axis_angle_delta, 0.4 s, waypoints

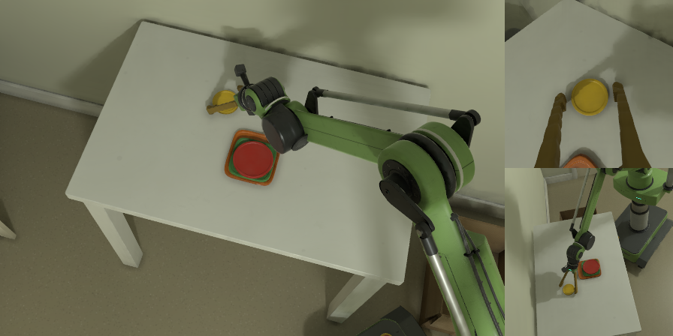R 1013 74 19, 59 10 -80, 16 -99 0, 95. Camera 281 476 1338, 35 -25 -90, -50 -86 4

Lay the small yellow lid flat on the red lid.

position: 0.0 0.1 0.1; gripper: 6.5
